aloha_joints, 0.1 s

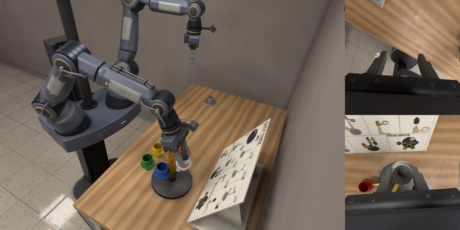R joints -28 50 -12 66 -14 50 9, 643 -20 213, 36 11 -93, 27 -96 0, 39. L joints 24 -4 5 89 -19 89 18, 332 413 357, -1 0 -100, 62 -79 0, 64. Torso joints 580. Base. Camera 956 -454 816, -51 60 -61, 75 66 2
[0.417, -0.074, 0.086, 1.558, -0.326, 1.548, 0.322, 0.58, -0.488, 0.869, -0.210, 1.153, -0.239, 0.872, 0.165, 0.35, 0.580, 0.000, 0.000, 0.000]

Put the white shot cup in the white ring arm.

[0.417, -0.073, 0.086, 1.557, -0.326, 1.548, 0.322, 0.58, -0.488, 0.867, -0.209, 1.155, -0.239, 0.871, 0.162, 0.58, 0.580, 0.000, 0.000, 0.000]
